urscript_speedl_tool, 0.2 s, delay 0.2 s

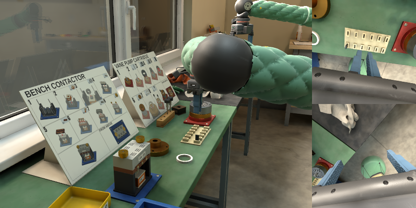R 438 194 1558, 0 100 -1, 87 0 49, 110. L 154 360 1068, 0 100 0, 46 0 89, 14. Camera 474, 0 30 95, 100 1 0

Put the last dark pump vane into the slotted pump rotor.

speedl(in_tool([0.000, 0.000, 0.000, 0.00, 0.00, 0.00]), a=5) # right
rq_move(0) # right
speedl(in_tool([-0.026, -0.085, 0.128, 0.00, 0.00, -0.06]), a=5) # left
rq_move(223) # left
